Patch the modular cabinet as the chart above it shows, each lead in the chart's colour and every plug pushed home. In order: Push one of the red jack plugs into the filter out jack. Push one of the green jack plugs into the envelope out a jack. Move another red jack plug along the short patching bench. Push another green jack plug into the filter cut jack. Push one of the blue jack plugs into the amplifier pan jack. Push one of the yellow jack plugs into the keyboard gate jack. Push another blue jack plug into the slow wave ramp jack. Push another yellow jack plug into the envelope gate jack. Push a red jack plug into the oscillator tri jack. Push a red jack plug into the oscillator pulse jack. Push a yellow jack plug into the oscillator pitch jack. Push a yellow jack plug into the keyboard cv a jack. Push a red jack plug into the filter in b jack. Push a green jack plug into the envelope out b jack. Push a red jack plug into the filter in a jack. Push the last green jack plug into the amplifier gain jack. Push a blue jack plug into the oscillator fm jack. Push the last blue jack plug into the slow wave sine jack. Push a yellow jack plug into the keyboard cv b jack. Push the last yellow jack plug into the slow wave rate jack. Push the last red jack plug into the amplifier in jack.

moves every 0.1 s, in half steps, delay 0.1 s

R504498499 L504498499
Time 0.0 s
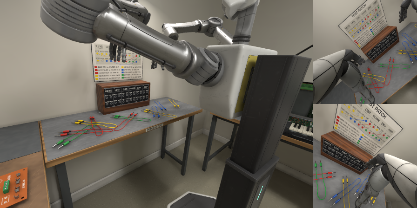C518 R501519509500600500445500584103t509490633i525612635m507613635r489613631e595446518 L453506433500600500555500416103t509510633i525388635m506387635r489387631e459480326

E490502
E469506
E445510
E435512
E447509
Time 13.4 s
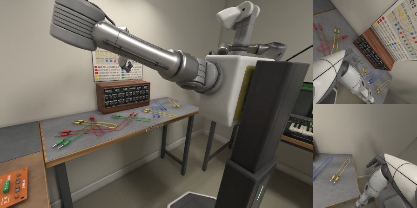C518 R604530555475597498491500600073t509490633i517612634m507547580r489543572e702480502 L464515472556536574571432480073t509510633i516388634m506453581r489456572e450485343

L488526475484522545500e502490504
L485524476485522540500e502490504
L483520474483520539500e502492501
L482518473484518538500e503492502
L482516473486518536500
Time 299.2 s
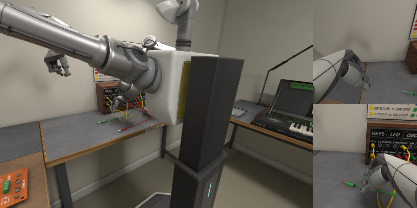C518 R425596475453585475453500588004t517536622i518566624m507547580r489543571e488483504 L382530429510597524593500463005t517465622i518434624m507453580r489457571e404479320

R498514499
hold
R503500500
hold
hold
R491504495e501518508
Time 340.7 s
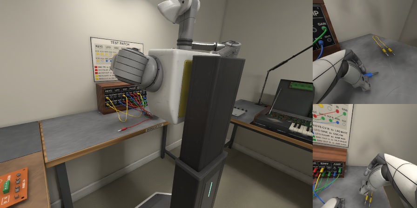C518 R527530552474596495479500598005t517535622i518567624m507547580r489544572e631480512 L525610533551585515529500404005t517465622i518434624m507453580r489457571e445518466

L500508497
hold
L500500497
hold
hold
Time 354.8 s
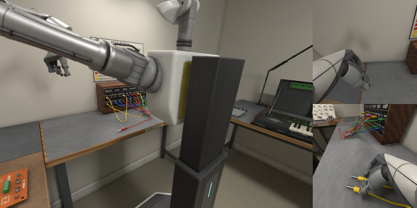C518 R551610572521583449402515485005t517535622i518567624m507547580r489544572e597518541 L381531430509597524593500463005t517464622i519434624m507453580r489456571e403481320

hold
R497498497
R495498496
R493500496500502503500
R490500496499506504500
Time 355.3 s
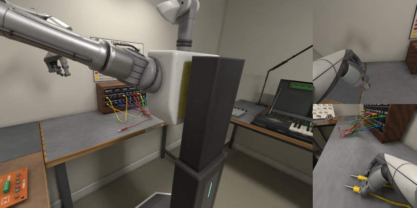C518 R550612571521584449402516485005t517535622i518567624m507547580r489544572e596519541 L381530430509597524593500463005t517464622i519434624m507453580r489456571e403481320

R487502497499510510500
R488502495500512516500
R490504496498510520500
R491506495498508520500t500503500
R494506495498508514500
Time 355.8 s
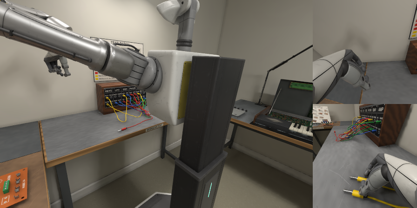C518 R547612571509585447400506493007t517534622i518567624m507547580r489544572e599521540 L381530430509597524593500463005t517464622i519434624m507453580r489456571e403481321

R498508496t500502501
R500504497500504503500
hold
hold
Rt500499500
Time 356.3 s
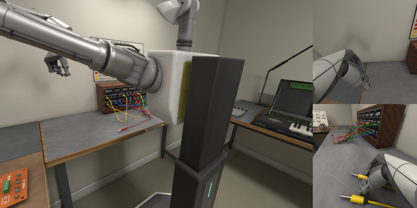C518 R545613571501585447400500497003t517537622i518566624m507547580r489544572e601522539 L381530430509597524593500463005t517464622i519434624m507453580r489456571e402481321

Rt500502500i500498500
Rt501505500i501495500
R500498497
Rt500501499i500499499
R501496498t501511495i502490494m500500499r500500498
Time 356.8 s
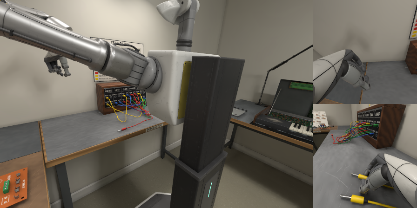C518 R545613571501585447400500497001t518538623i519564624m507547580r489544572e601522539 L381530430509597524593500463005t517464622i519434624m507453580r489456571e403481321

R501492498t502520490i503481488m500500496r500500497
R503486497t502518493i503483491r500500497
R502476491t501511496i500489495m500500496r500500497
R505462486t501511496m500500497r500500497
R504444474t501511496m500500497r500500497
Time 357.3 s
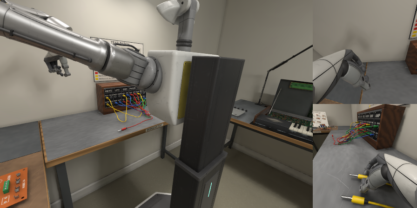C518 R545611570501585447400500497000t518540621i520563623m507547576r489544568e602520539 L381531430509597524593500463005t517464622i519434624m507453580r489456571e403481320

R499432462500496500500t502513495i502487494m500500497r500501497e523442489
R482422447498478499500t502516494i503485492m500500497r500501497e508442494
R466422438500460497500t502518492i503482490m500500497r500501497
R456434438498448496500t503521491i503480488m500500497r500501497
R455446442500444494500t503523489i502477486m500501497r500501497
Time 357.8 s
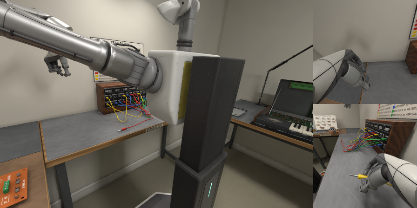C518 R543594560510585448401501483000t518540621i522563623m507547571r489545563e607507537 L381530430509597524593500463005t517464622i519434624m507453580r489456571e403481320

R455456445501444496500t503526487i504476484
R454460446501444496500t503526488m500501499r500501499
R454466449501444496500t503526488i505476485m500501499
R456470450503442497500t503525487
R456476453503444497500t503525487
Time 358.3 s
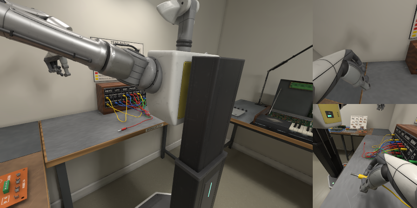C518 R532583547536585461421505438000t518541622i519563623m507548568r489547560e594502541 L381530430509597524593500463005t517464622i519434624m507453580r489456571e403481321

R456478453503444497500t503525487e419488517
R456478456503444497500t503523489i504478487e416488514
R458480457503444497500t503521490i504480488r500500499e417486510
R460482457504446498500t502518492i503482490
R462484459503446500500t502515494i503485492
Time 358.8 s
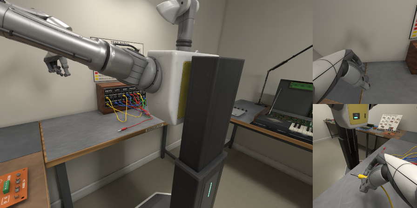C518 R521578536552585487462509408000t518540621i519563623m507549567r489547560e575498545 L381531430509597524593500463005t517464622i519434624m507453580r489456571e403481320

R461484460503446500500t502511496i502489495
R461486460503446500500t501511496
R461486460504446501500
R462488461504444501500
R464488463504444501500
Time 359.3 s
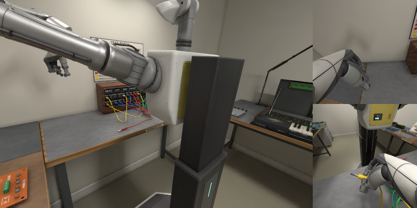C518 R510574528551585516509513401000t518540622i519563623m507549567r489547560e555495545 L381531430509597524593500463005t517464622i519434624m507453580r489456571e403481320

R464490463504446501500
R462490464504446501500r500500501e423482478
R464492466503446503500e426480475
R464492466503446503500t502513495i502488494
R464492466502446504500
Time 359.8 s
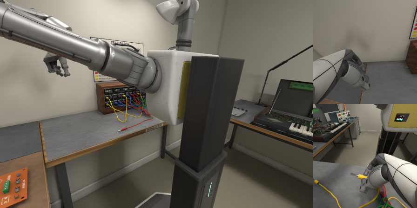C518 R499572520536584541556516419000t518540622i519563623m507549567r489547560e536491540 L381531430509597524593500463005t517464622i519434624m507453580r489456571e403481320

R462492467503446505500t502512495
R462492467503446505500t502514494i502486493
R461494469502446504500t502514494i502487493r500500499
R458494469502444504500t502511496i502489495
R458496469502444504500
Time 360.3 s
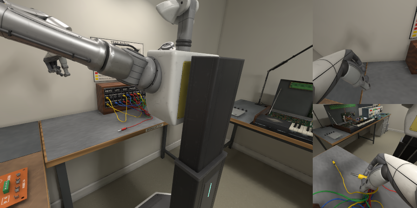C518 R487570512508584554587521455000t518540622i519563623m507549567r489547560e521487533 L381531430510597524593500463005t517464622i519434624m507453580r489456571e403481320

R458496469500446506500
R455496469499446504500
R451496471500446506500t502514494i503486493r500500501
R449498471500446506500t502512495i502489494
R446500471499446504500
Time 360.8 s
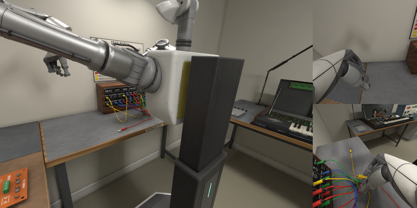C518 R474570504478583552597524502000t518540622i519563623m507549567r489547560e510483526 L381531430510597524593500463005t517464622i519434624m507453580r489456571e403481321

R443502471499444504500t502514494i502486492
R436504473498444506500t502517493i503483491e474488472
R426506472498444506500t503520491i504481489e474494475
R415510476499448504500t503522489i505479487e473504476
R404518482497464503500t503525488i505477486e463520473
